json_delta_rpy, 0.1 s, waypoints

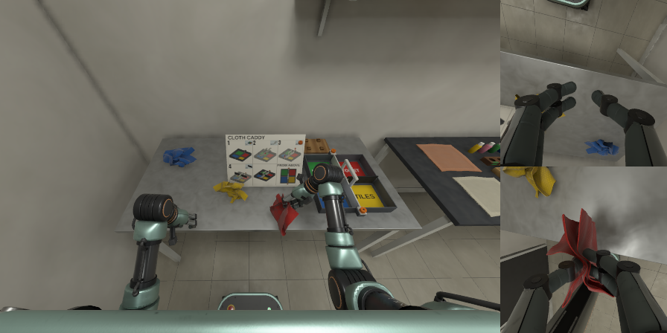R 475 -158 966, 0 42 -91, 12 -90 -41, 0, tips 0 -8 145, 12 7 147, -12 8 146. L 385 247 987, 21 0 -98, -17 98 -4, 20, tips 0 19 146, 12 -18 146, -12 -18 146. Base. Head 0 49. Camera 131 0 1610, 66 0 -75, 0 -100 0

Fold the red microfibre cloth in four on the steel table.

{"right": {"position": {"x": 1.6, "y": 6.1, "z": -4.4}, "rotation": {"roll": 0.4, "pitch": 2.6, "yaw": -5.5}, "thumb": {"thumb_x": 0.0, "thumb_y": 5.5, "thumb_z": -2.3}, "index": {"index_x": 0.0, "index_y": -5.8, "index_z": -2.2}, "middle": {"middle_x": 0.0, "middle_y": -3.2, "middle_z": -1.3}}, "left": {"position": {"x": 0.0, "y": 0.5, "z": -0.1}, "rotation": {"roll": -0.7, "pitch": -0.1, "yaw": 0.5}, "thumb": {"thumb_x": 0.0, "thumb_y": 0.0, "thumb_z": -0.1}, "index": {"index_x": 0.0, "index_y": -0.1, "index_z": 0.0}, "middle": {"middle_x": 0.0, "middle_y": -0.1, "middle_z": 0.0}}, "base": {"forward": 0.2, "left": 0.5, "turn_left": 0.0}, "head": {"pan": -0.6, "tilt": 0.4}}
